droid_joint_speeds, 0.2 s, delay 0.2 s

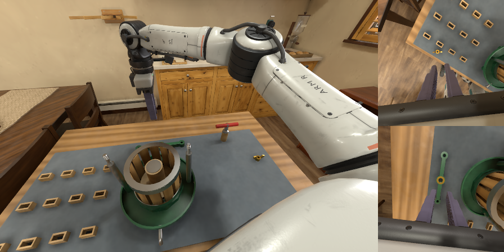R joints 107 12 -103 54 -72 93 -32, 585 -109 220, 0 -1 -100, -95 31 0, 26. L joints 134 65 -106 107 115 -107 -114, 379 330 312, 0 0 -100, 38 -92 0, 19. Torso joints 370. Base. Head -28 41. Camera 145 -39 527, 67 -35 -66, -46 -89 0

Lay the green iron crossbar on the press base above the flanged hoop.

[-0.35, 0.06, -0.10, 0.13, -0.18, -0.39, 0.06, 0.50, 0.00, 0.00, 0.00, 0.00, 0.00, 0.00, 0.00, 0.85, 0.000, 0.000, 0.000, 0.00, 0.00, 0.00]
